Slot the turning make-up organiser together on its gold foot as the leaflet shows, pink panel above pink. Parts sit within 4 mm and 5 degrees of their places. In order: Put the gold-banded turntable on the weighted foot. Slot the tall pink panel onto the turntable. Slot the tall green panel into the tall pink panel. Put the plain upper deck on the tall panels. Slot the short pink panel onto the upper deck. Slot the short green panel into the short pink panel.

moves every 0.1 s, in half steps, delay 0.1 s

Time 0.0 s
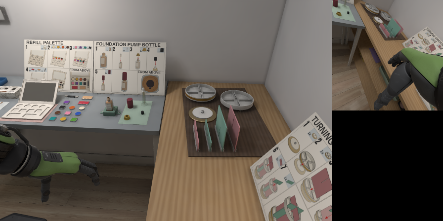C533 R440616342500600500583500556096t515488623i521606624m504606625r487607622e393509291

hold
R500496503497502497500
R500492506496504493500
R497488511492508488500
R488482514488510484500
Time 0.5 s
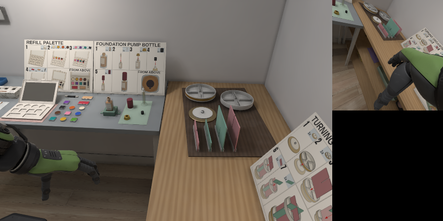C533 R440615342503600498583499555096t515488623i521606624m504606625r487607622e393509291

R477478516486512483500
R467474515486512483500
R454474516488510487500
R440476518490508493500
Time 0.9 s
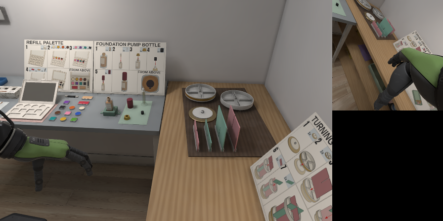C533 R435609345515598487588493547096t515488623i521606624m504606625r487607622e393509291

R444482517
R463492513496498501500
R481498507
R493502504
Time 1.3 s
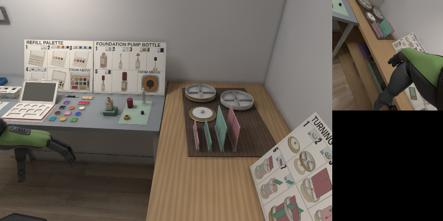C533 R425606348517597483589493546096t515488623i521606624m504606625r487607622e393510291

R499502501501500501500
hold
hold
hold
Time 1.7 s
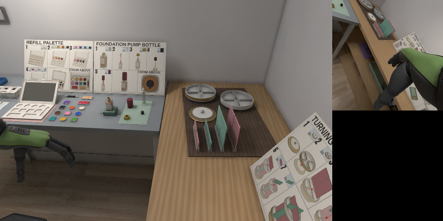C533 R425606348516597483588493546096t515488623i521606624m504606625r487607622e393509291

B502500498
B509500492
B518500484
B528499475
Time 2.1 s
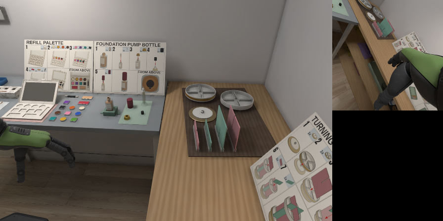C533 R426606347516597483589493545096t515488623i521606624m504606625r487607622e394509291

R504502502 B536499468
B544499462
B550498456
B557497449
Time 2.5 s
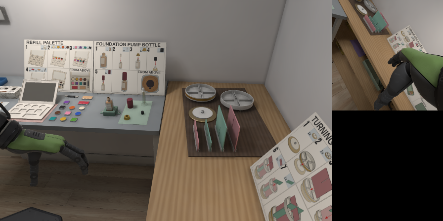C533 R436606343515597481593493536096t515488623i521606624m504606625r487607622e398510290

R501502499 B562497445
R501502499 B566497443
B568496440
B570496438
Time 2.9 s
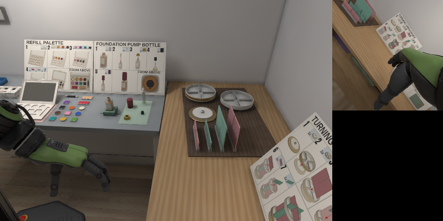C533 R453607333511597479598493520096t515488623i521606624m504606625r487607622e405510287

B570496439
B569496440
B566496442
B563496445
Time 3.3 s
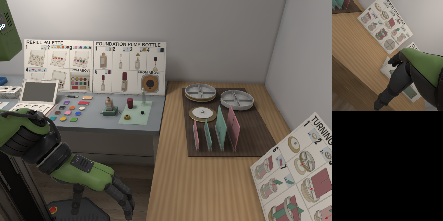C533 R468607319507597477600493501096t515488623i521606624m504606625r487607622e412510282

B560497449
B554497455
B547498460
B539498466
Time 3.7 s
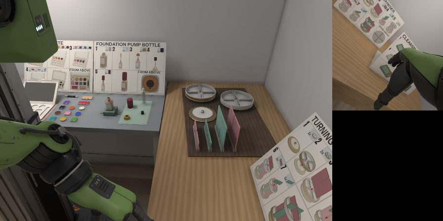C533 R479607305503597477599493486096t515488623i521606624m504606625r487607622e419510278

B531499473
B523499481
B514499488
R500498503
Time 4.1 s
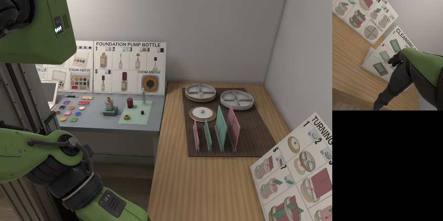C533 R484607298502597477597493478096t515488623i521606624m504606625r487607622e422510275

B500499503
B500499509
B500499515
B500499522
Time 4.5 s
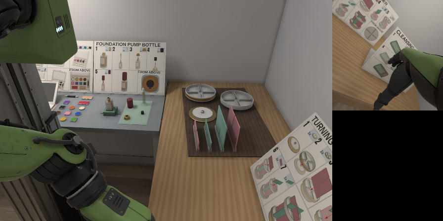C533 R486606300502597477598493480096t515488623i521606624m504606625r487607622e425510275

B500499530
R501498501 B500499536
B500499542
B500499547
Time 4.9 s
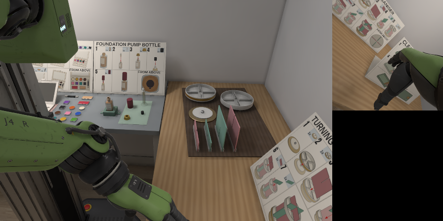C533 R496606308504597477599493489096t515488623i521606624m504606625r487607622e436509277

R501500501 B500499553
B500499558
B500499563
B501499568
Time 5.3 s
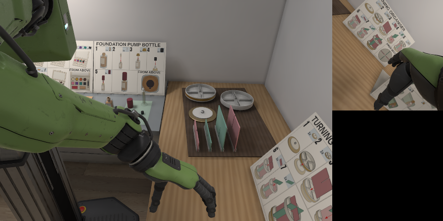C533 R510606325508597478600493506096t515488623i521606624m504606625r487607622e456509284

B501499571
B500499576
B500499578
B501499580
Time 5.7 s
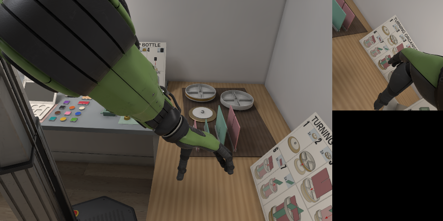C533 R525606350512597480596493528096t515488623i521606624m504606625r487607622e480509298

B501499582
B501499584
B501499585
R500498503 B501499585
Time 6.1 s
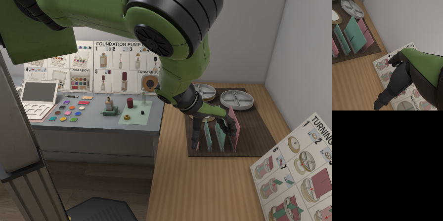C533 R534606382517597484586493550096t515488623i521606624m504606625r487607622e503509320

B501499586
B501499584
B501499584
B501499582
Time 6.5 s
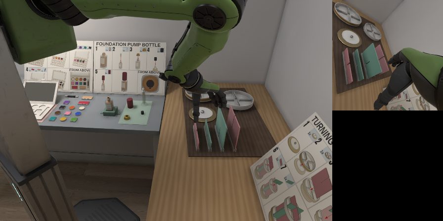C533 R535606416520597489571493571096t515488623i521606624m504606625r487607622e521508349

B501499580
B501499577
B501498573
R499500499 B501498570
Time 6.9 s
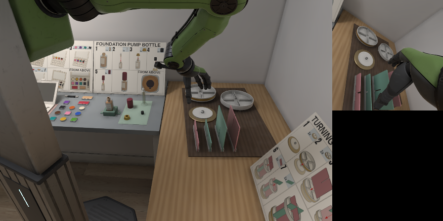C533 R528606447522597494552493585096t515488623i521606624m504606625r487607622e531508379

B501498566
B502498561
R500500500 B502498556
B501498552
